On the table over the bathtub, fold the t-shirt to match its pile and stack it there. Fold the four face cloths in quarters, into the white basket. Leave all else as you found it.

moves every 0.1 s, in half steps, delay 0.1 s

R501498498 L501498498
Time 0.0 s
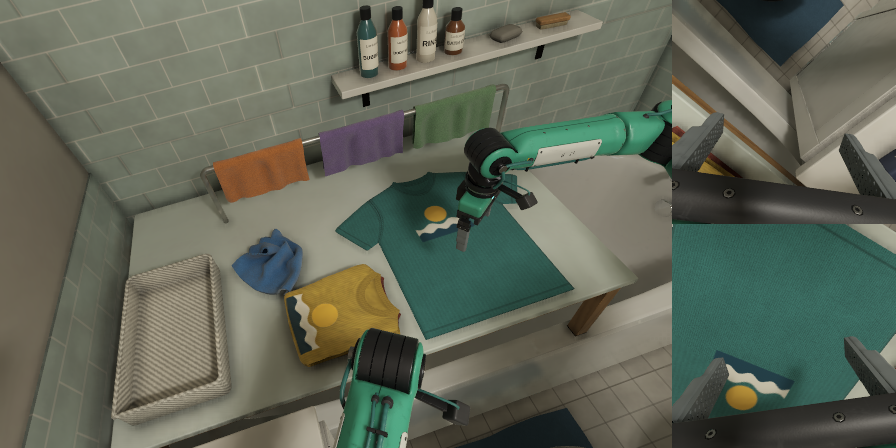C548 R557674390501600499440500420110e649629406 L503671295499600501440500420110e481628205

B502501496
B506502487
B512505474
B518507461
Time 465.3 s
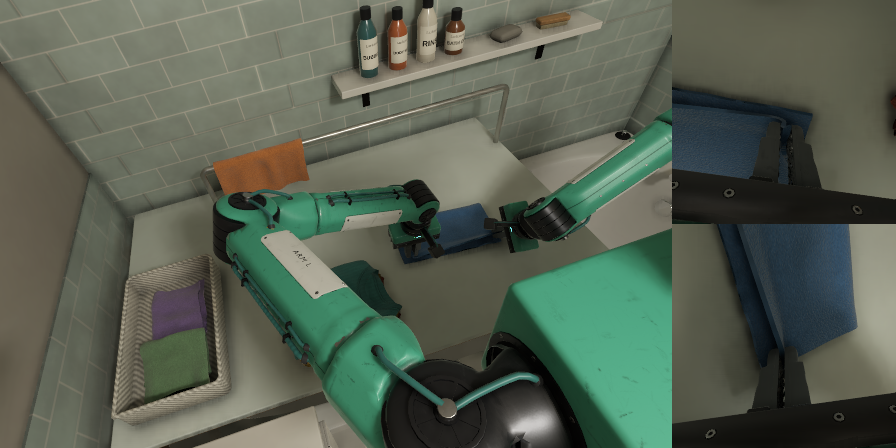C548 R579702409481582553487444582003e666607401 L524701399497599514402500479009e452610347

hold
L498498499
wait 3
L498498499
hold
hold
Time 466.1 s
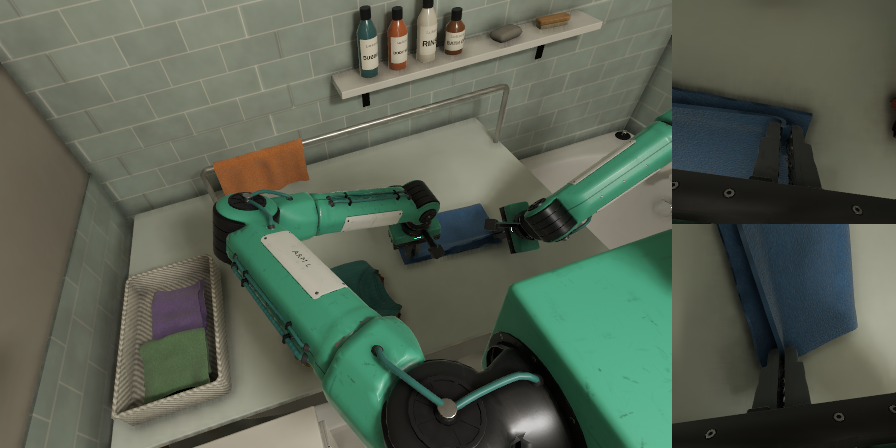C548 R579702409481582553487444582003e666608401 L524700399497599514402500479009e452610347

hold
R500496500500500500510 L497498497500500500504
R498496504500500500514 L493498497500500500515
R499494506 L489498495
R497492505500500500510 L487498494500500500515
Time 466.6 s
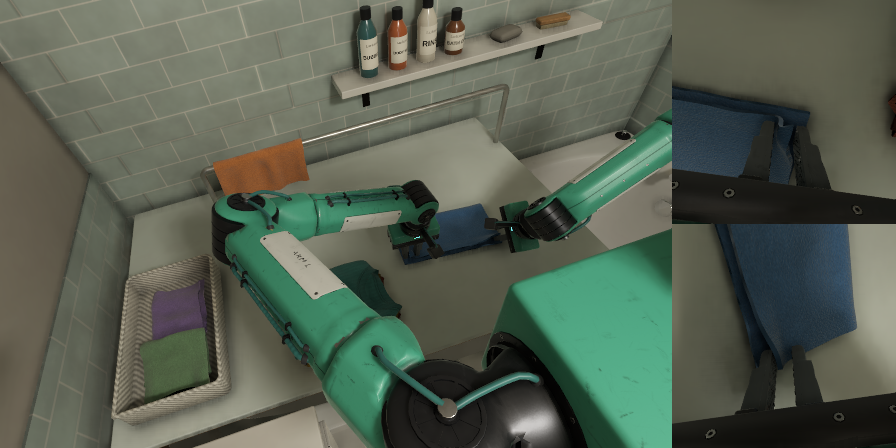C548 R579702410481583553487444582017e666607401 L523700399497599514402500479024e451610346

R497490507 L487498494
R499492506500500500505 L486498496500502500507
R500494504 L489500495
R501496503 L493500497
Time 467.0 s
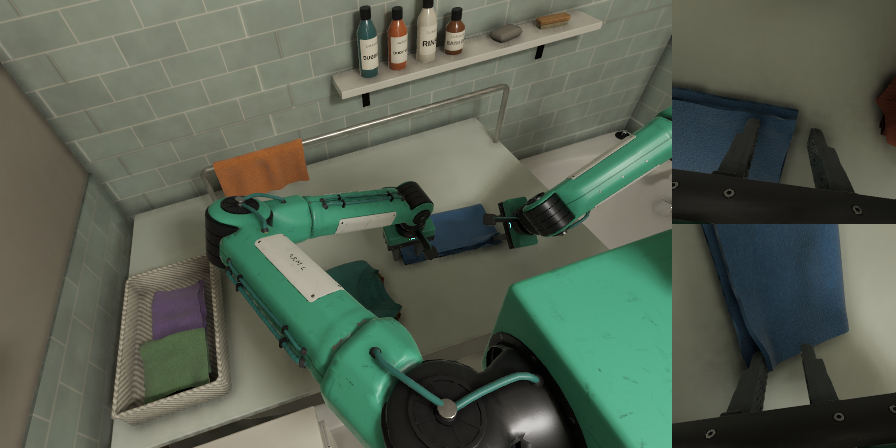C548 R579700411481583553487444582032e667606401 L520700398497599514402500479046e449610345

L497498497
R500498500
hold
hold
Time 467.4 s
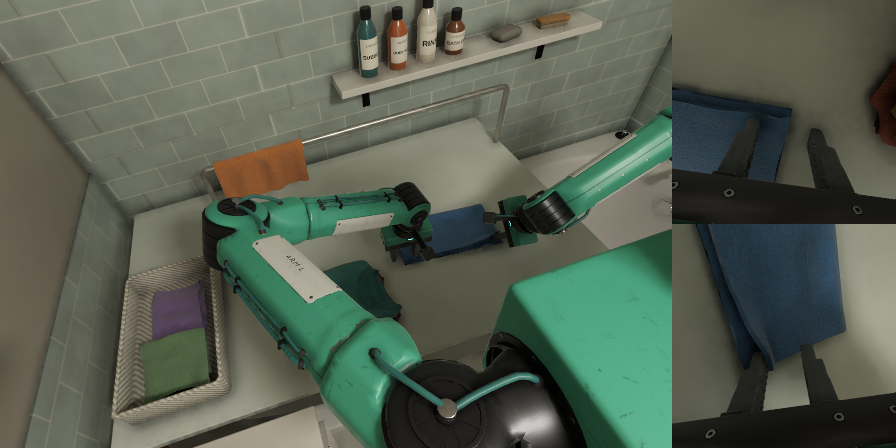C548 R579700412481583553487444582032e667606401 L519700398497599514402500479046e449610344

R502494490 L499490497
R504488482 L500482496e503486503
R507480475 L499472493
R511474472498500499504 L499466493498498499503
R513470473493496497500 L499462493492498498500
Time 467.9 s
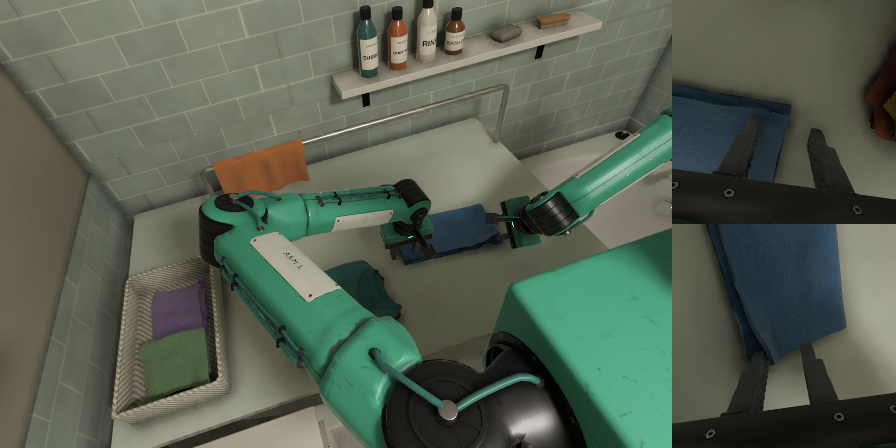C548 R581697407481583552487445582036e669604401 L519695397497599513402500479049e448606344

R512468475485494495503 L499462493487500499500
R514468478483494494500 L500464491486500498500
R515468483485494495500e533484486 L500466491486500496500
R512474488486494496500e533494486 L499474493490500498500
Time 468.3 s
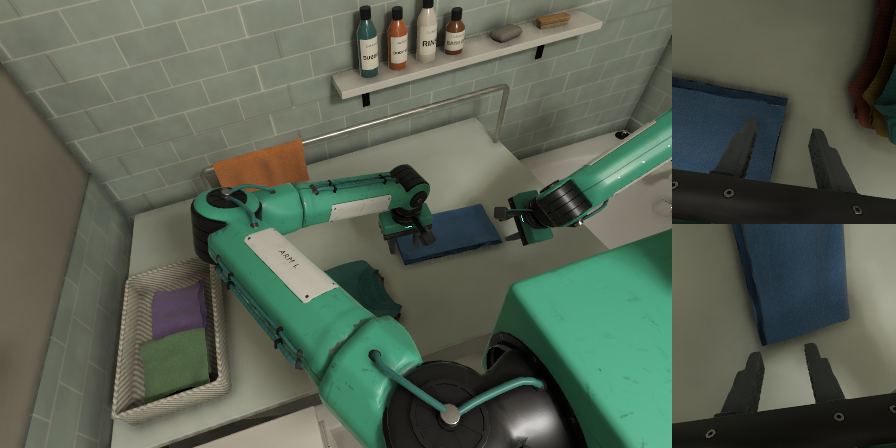C548 R583691404481588543482454587039e674598399 L519688396499600505402500479049e447602344

R510482492490496498500e519488491 L500482496492498498500
L500490496
R501496498 L499496497
hold
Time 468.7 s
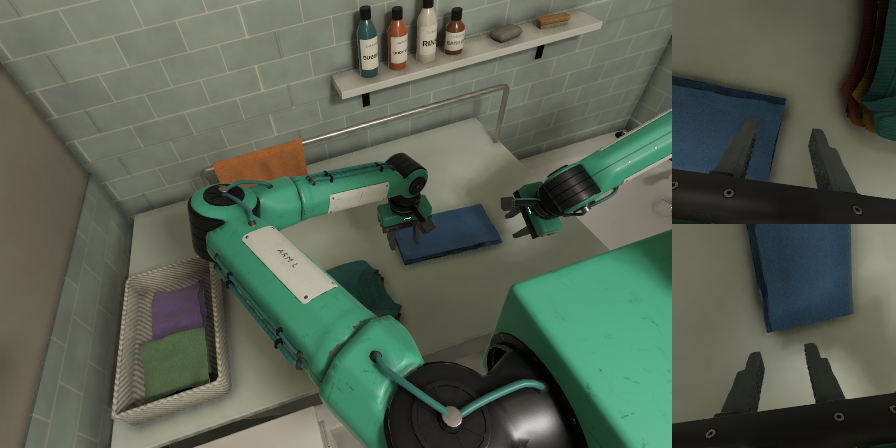C548 R585688402482591538479459589039e677596397 L519685395500600500403500478049e447602343

hold
hold
R499498497
hold
L502500496
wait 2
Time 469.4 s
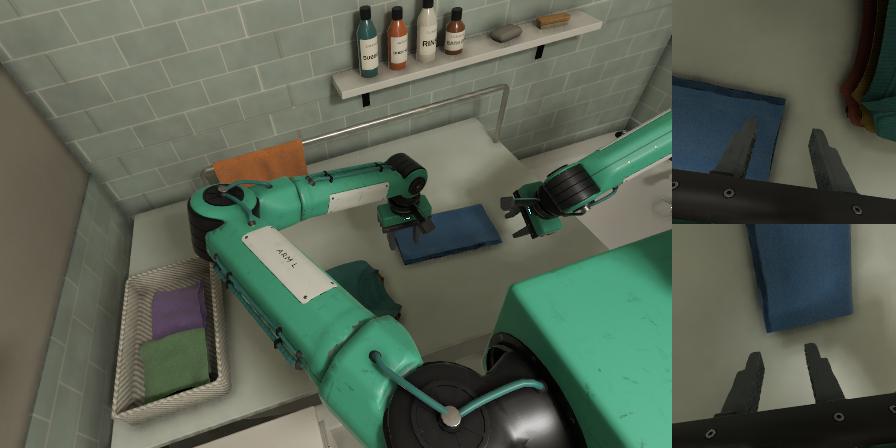C548 R585688402482591538479459589039e677596397 L519686395500600500402500478049e448602344

hold
R512490503496498498500 L505498503500502500504
R526480510495496497500 L511498509500502500510
R538470518493494497500 L517498515
R545464523490492493500 L525500518500502500506e525498522
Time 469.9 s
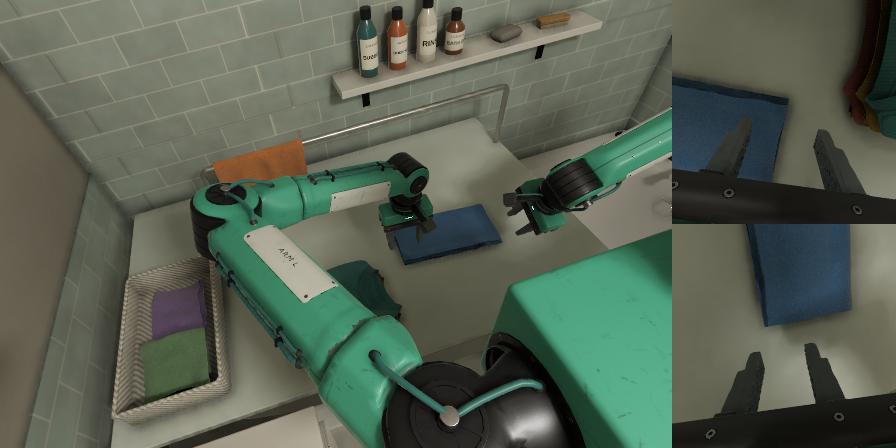C548 R588685404482592535477462589039e683593394 L521686397500600500402500479059e450602346

R545458527488492492500 L528500520
R543456526487492494500 L529500522502502501506
R538454526487492494500 L529500522
R536450527488492492500e523468478 L531500523501502498506
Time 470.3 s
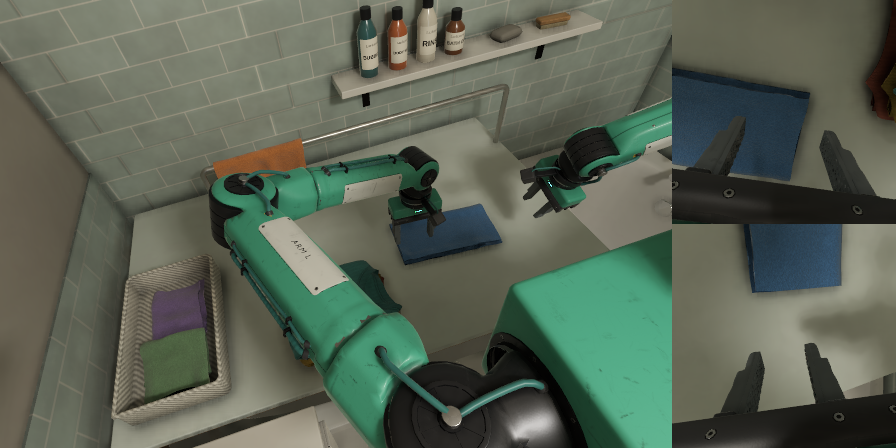C548 R598676410484596525470471591039e693586387 L527686402500600500402499480071e456602351

R530448527488492492500e512466483 L535502525
R524446529489490491503e509476489 L538504528500502500505
R520444529489490491500e501478494 L543508531
R517442530489490491500 L549514533502500501504
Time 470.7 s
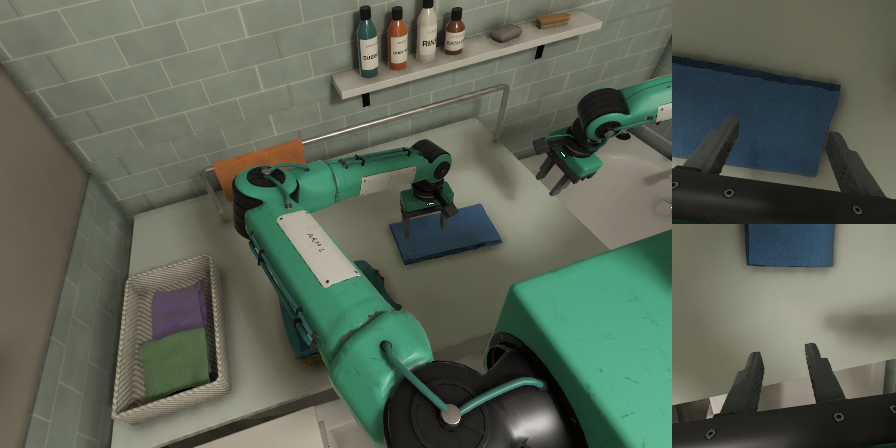C548 R604665417489598516462481590042e696580383 L535687408500600499402500481082e465604356

R512442532492490490500 L549520533
R507440532492490490503 L543524531503500499504
R506440531492490490500 L532526521
R502440529491490491500 L521530512
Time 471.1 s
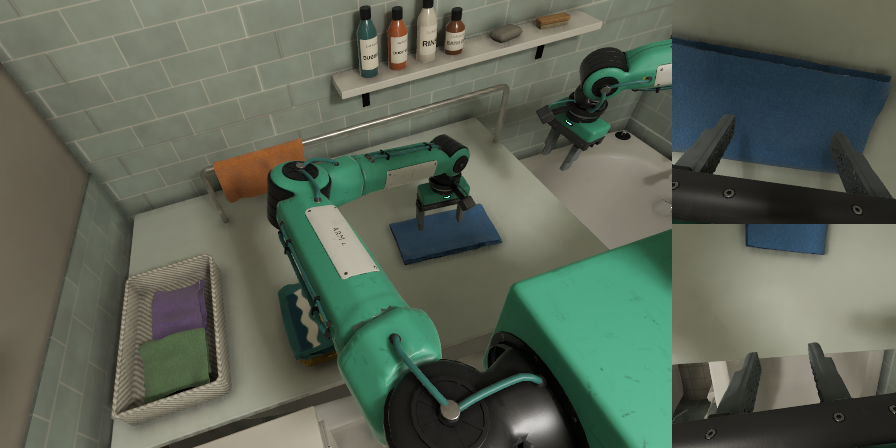C548 R607653424495600507454491588045e693575384 L545692415500600500402500481090e476609361

R500440529493490492500e473474510 L510532507500500500500
R499440526494492495500e472474509 L502536501e518520504
R497450521495494496500 L499530497
R496466514497496497500 L497520497
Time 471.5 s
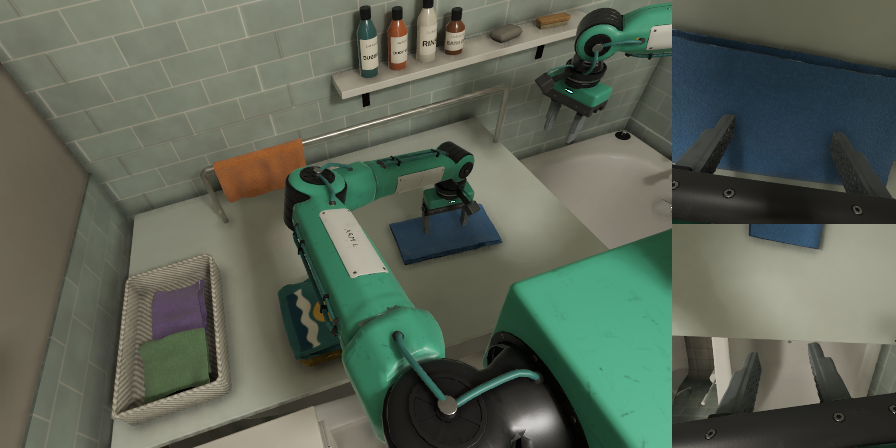C548 R608641431499600501448498585045e689570385 L548700417500600500402500481090e479613362

R497482505 L499510497
R498494499498498499500
hold
hold
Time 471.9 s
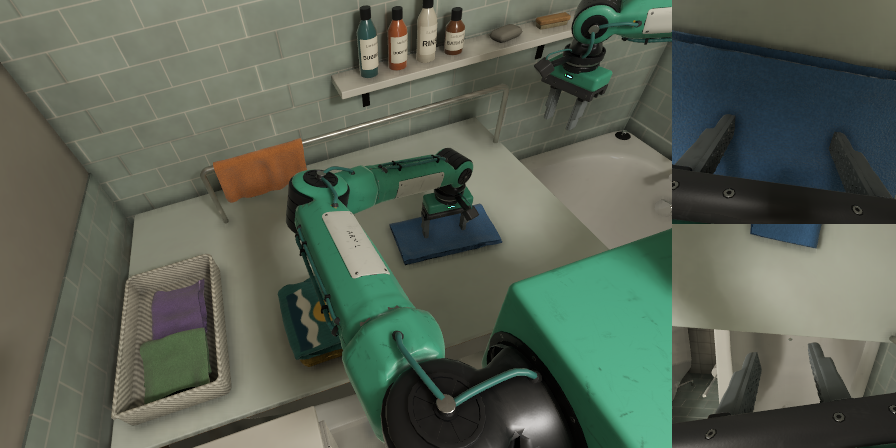C548 R608638432500600499446501584045e687569385 L548702417500600500402500481090e479614362

R499498497
hold
R498498495 L497498497
hold
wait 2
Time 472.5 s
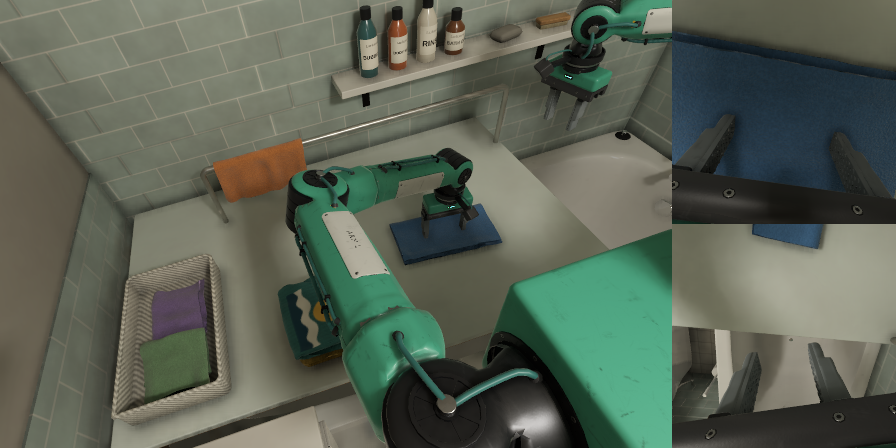C548 R607638432500600499446501584045e688569385 L547702417500600500402500481090e479614362

hold
L497500497
L497502497
L499502497
L499502497500500500492
L499502497
L499502497
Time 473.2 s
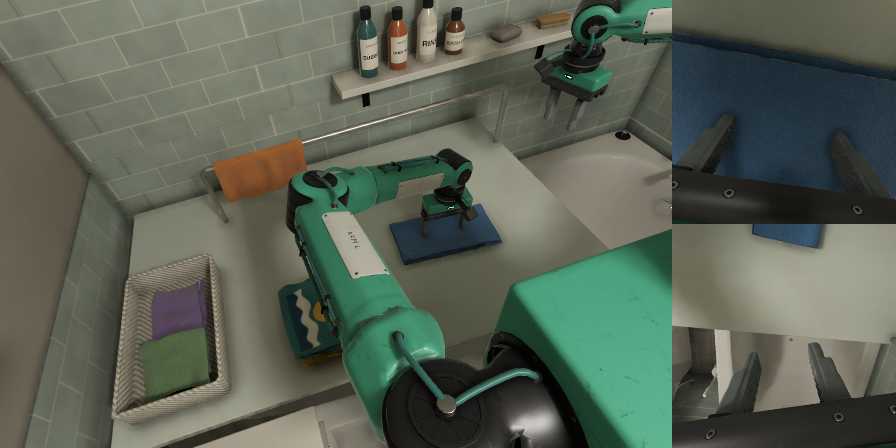C548 R607638432500600499446501584045e688569385 L547702417500600500402500481082e479615362

L499502497
L499502497500500500492
hold
L499504497
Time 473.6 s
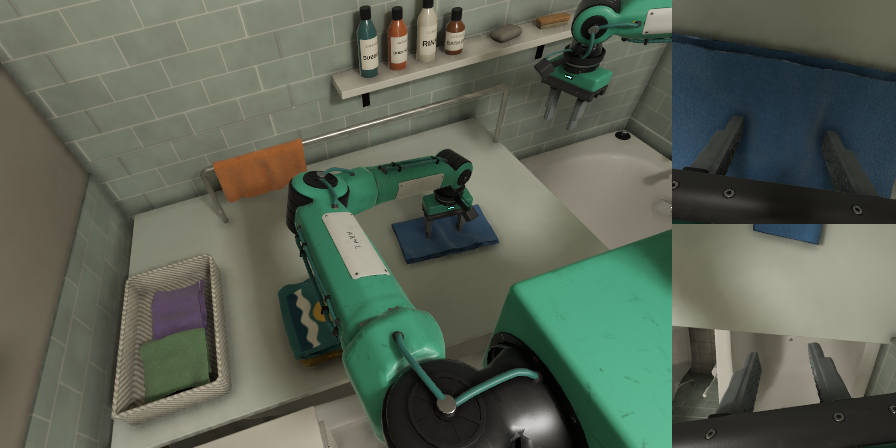C548 R607638432500600499446501584045e688569386 L547702417500600500402500481074e479615362

hold
L499502497500500500492
hold
hold
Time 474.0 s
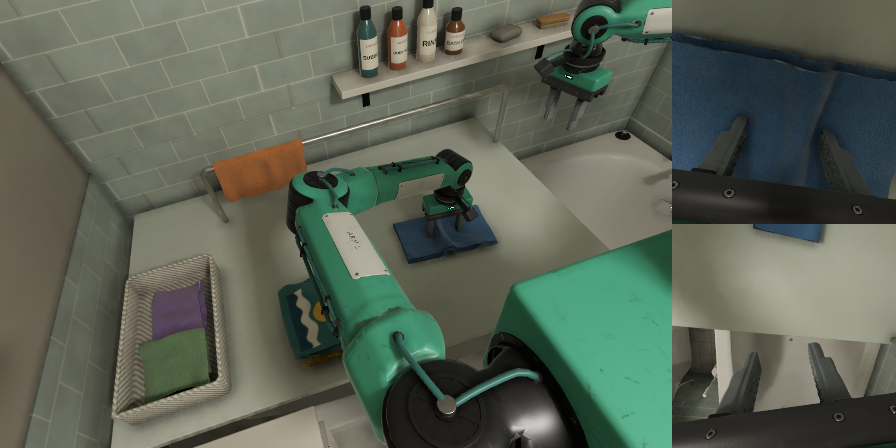C548 R607638432500600499446501584045e688569386 L547702417500600500402500481066e479615362

hold
L499504497500500500492
hold
hold
L499502497
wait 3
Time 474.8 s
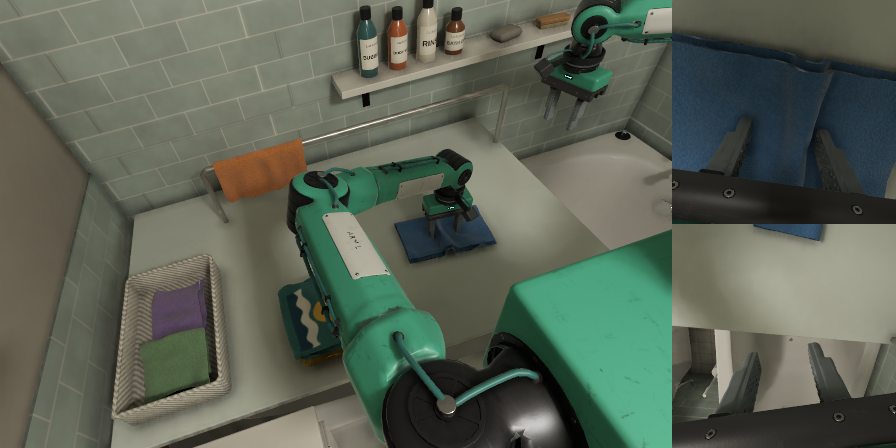C548 R607638432500600500446501584045e688569386 L547702417500600500402500481059e479615362

hold
hold
L499504497
hold
hold
hold
hold
L499502497
hold
hold
hold
hold
L499504497
hold
hold
hold
L499502497
hold
hold
L499504497
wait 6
L499502497
hold
hold
L499504497
hold
hold
hold
hold
L499502497
hold
hold
L499504497
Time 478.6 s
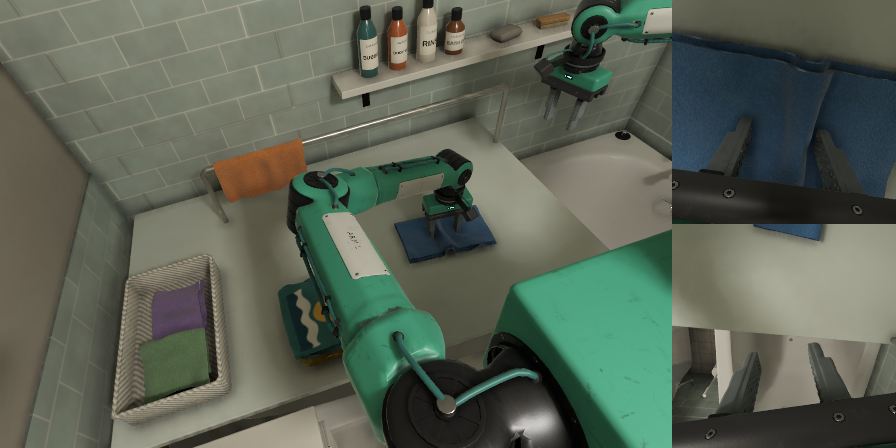C548 R607638432500600500446501584045e688569386 L547702417500600500402500481059e479615362

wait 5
L499502497501500498492
hold
L499504497500500500500
L497504497500500500497
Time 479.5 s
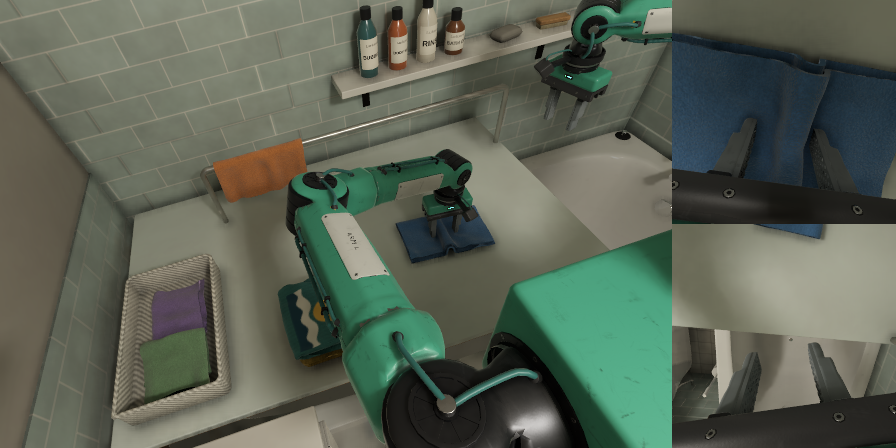C548 R607638432500600499446501584045e688569386 L547702417500600500402500481051e479615362

hold
hold
L499502497500500500495
L499504497
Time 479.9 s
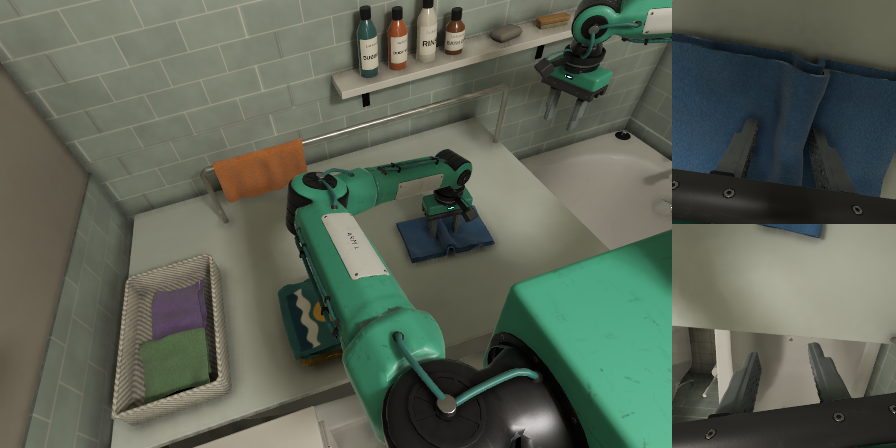C548 R607638432500600499446501584045e688569386 L547702417500600500402500481043e479615362

L499504497500500500497
hold
L499504497500500500494
hold
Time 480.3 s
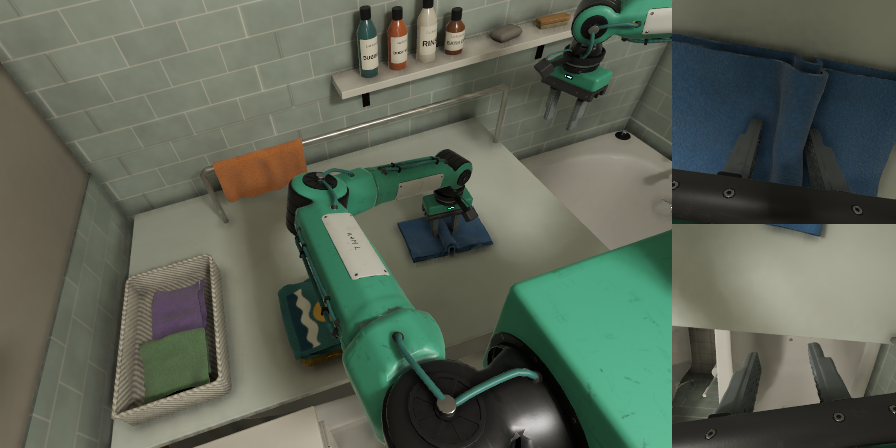C548 R607638432500600500446501584045e687569386 L547702417500600500402500481035e479615362

L497502497500500500497
hold
L499504497500500500494
hold
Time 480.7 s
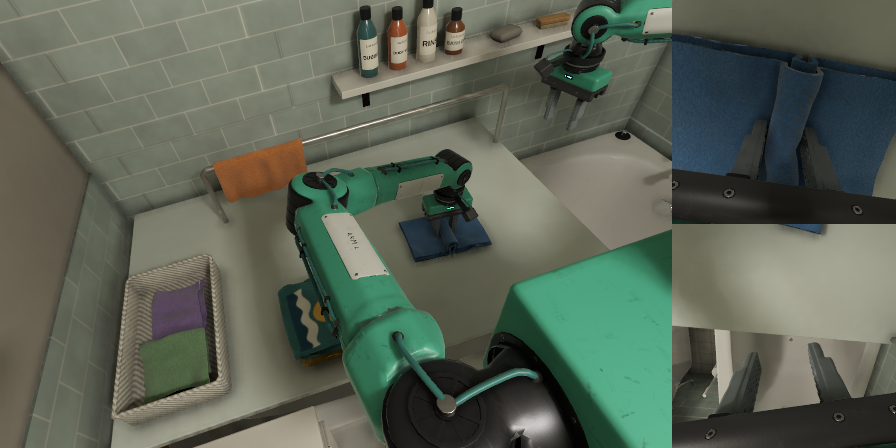C548 R607638432500600499446501584045e688569386 L547702417500600500402500481027e479615362

hold
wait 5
L499504497500500500494
L499502497500500500490
L497502497500500500490
